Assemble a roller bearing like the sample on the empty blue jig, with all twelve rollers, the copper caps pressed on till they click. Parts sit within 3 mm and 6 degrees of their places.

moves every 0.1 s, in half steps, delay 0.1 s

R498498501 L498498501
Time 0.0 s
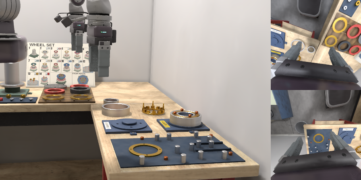C511 R469532483499600500465499594094e429421500 L432528630500600500466500594094e390416616

B503498498
B512493494
B524486488
B534479483
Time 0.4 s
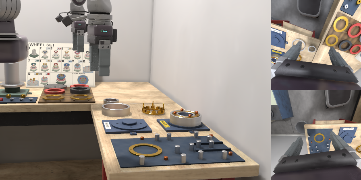C511 R473531479500600500468500595094e434421498 L440528627500600500468500595094e397416615

B543473478
B550469475
L503500497 B552468473
B552467473
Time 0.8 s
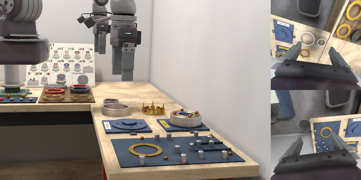C511 R491532467499600500474499597094e453421487 L467528616500600500475499597094e424416607

B550469474
B544473477
R492496502 B537477481
B526484487
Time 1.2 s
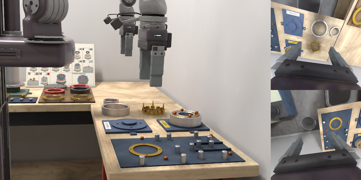C511 R507532452499600501481499598094e469421476 L494529603499600501481499598094e450416597

B515491493
hold
hold
hold
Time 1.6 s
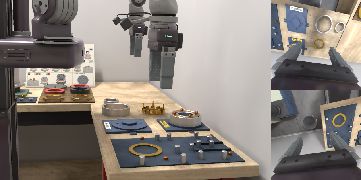C511 R509532450499600501482499598094e472420474 L498528601500600500483499598094e454416595

hold
hold
hold
hold
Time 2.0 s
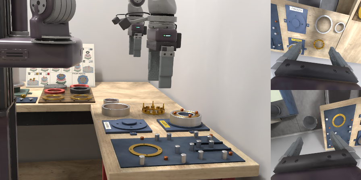C511 R510532450499600501482499598094e473421474 L498528601499600501483499598094e455416595

hold
hold
hold
R498502501 L498502501
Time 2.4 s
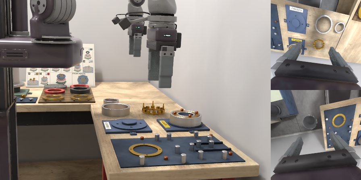C511 R509532450499600501482499598094e473421474 L498528601500600500483499598094e455416595

R500512500e500514500 L498512501e500514500
R498526501e500530500 L498528501e500530500
R497540503e500542500 L498540501e502542499
R497550503e505546496 L499550502e506546500
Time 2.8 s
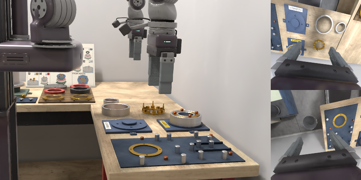C511 R509538450499600501482499598094e473426473 L498534601500600500483499598094e455421595

R498550501e505546496 L497550503e506546500
R498542501e502542499 L496544501e502542499
R498536501e498540501 L498538501e498540499
R496536501e498540501 L498536501e498540499
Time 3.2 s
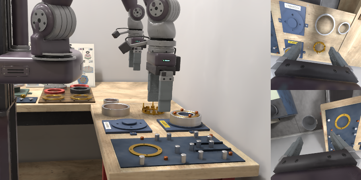C511 R510548450499600501482499598094e474436473 L498544601500600500483499598094e456431595

R496538501e498542501 L496538501e498542501
R498540501e500542500 L498540501e500542500
R498538501e498540501 L498538501e500542500
R499526502e493534504 L498528501e491536498
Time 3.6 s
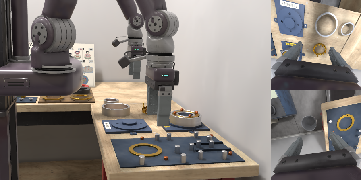C511 R509558450499600501482499598094e474445473 L498554601500600500483499598094e456440595

R499512502e493520504 L496514501e491522498
hold
hold
hold
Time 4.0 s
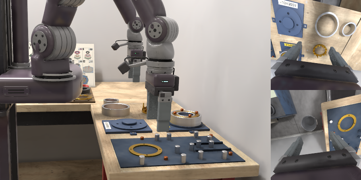C511 R509558450499600501482499598094e473447474 L498555601500600500483499598094e454442595

R498500501
R498500501500500500497
R498500509500496500500
R502504522500488500494
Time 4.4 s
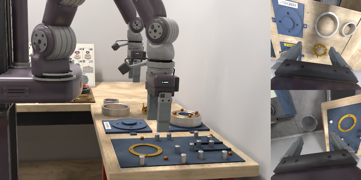C511 R510559451499600501480499598084e473447474 L498555601500600501483499598094e455442595

R508510541500478500500
R514514561500468500492
R517516570499462498500
R518518574499460498493 L499500502500500500495
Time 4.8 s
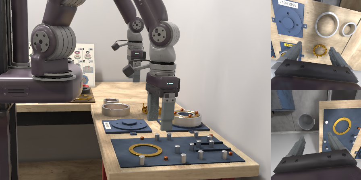C511 R513562462499600500460500592077e476448479 L498555601500600501483499598094e455442595

R516518575502462499500 L506506507500502500500
R516518575502462499493 L517516514500504500484
R518520576502460499500 L536534529500508500500
R518518576502460499492 L554550540499512498485
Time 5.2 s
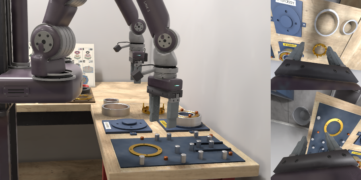C511 R517567479499600500433499574054e481450487 L504560605499600500487499599063e460446597

R518518574502460499500 L562558548499516498500
R518518576501460498493 L567562551499516498490
R518518574501460498500 L562558548499514498500
R516518575502460499492 L554552542501512498500
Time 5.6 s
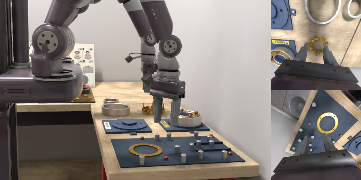C511 R521570493499600500416500554048e485453495 L516572614499600499497501600051e474459604

R515518573500460500500 L538540528501508498500
R518518574501460498493 L522526517501506498500
R518518574501460498500 L509514508
R518520574502460499497 L503508503
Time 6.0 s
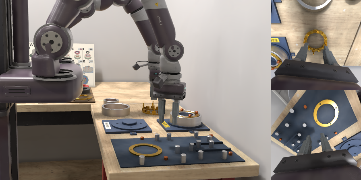C511 R524575509500600499404500527033e489457505 L521579619500600500502500600051e479466607

R517532572502468499500 L500506500
R517544566502476499500 L500504500
R512542548502486499500
R507532531 L498500499
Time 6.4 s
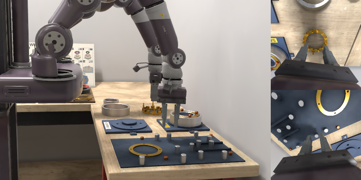C511 R528583522499600499400499509030e494465514 L522580619500600500502500600051e480467607

R502516514501498498500
hold
R499500498
R499500498
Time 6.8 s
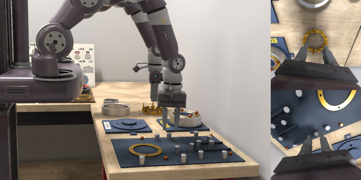C511 R528585524500600500400500508030e495467515 L521580619500600500502500600051e480467607

hold
hold
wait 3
R498496499 L498496499
hold
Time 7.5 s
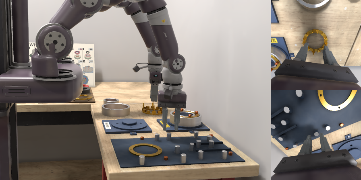C511 R528585524500600500400500508030e495467515 L521580619500600500502500600051e480467607

hold
hold
L498516499
L499534496
L499538496500498500500
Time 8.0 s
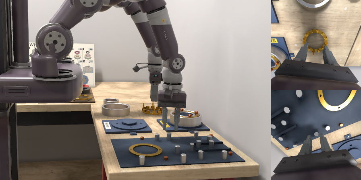C511 R528585524500600500400500508030e495467515 L521583619500600500502500600051e481469607

L499534496
L498522499
L498512499
L498504499
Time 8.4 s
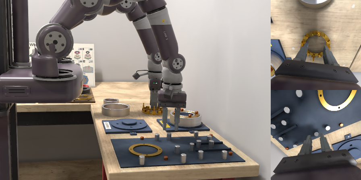C511 R528585524500600500400500508030e495467515 L521589618500600500501500600051e483473608

L498502499500500500529
L500498500500502500500
hold
hold
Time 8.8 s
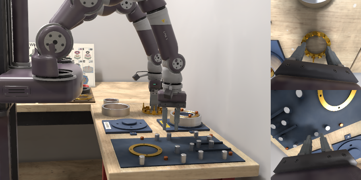C511 R528585524500600500400500508030e495467515 L521590618500600500502500600071e484474608

L498498499
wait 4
L498482499
L498464499
L495436491
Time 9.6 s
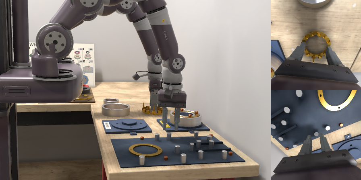C511 R528585524500600500400500508030e495467515 L521587618500600500502500600071e482471607

L488420481
L476428455500498500500
L462448430500494500500
L455472413500490500500
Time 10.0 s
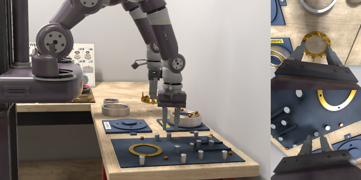C511 R528585524500600500400500508030e495467515 L518574611500600500500500600071e475459601

L454488407500490500500
L451496406498488501500
L451498406498488501500
L451498406498488501500
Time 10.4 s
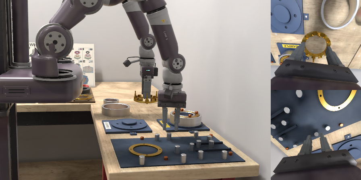C511 R528585524500600500400500508030e495467515 L509571592501600500492500600071e470454589

L451498406499488502500
L452500408499490502500
L455508411498490501500
L460520422500492500500
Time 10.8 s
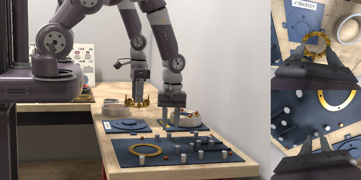C511 R528585524500600500400500508030e495467515 L500572572500600500484500599071e466453577

L467528439500496500500
L477528459498498501500
L487522479
L493512492
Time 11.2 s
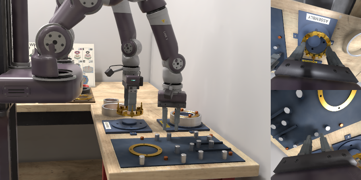C511 R528585523500600500400500508030e495467515 L494578560500600500481499598071e467457570

L497506497
hold
L498502501
hold
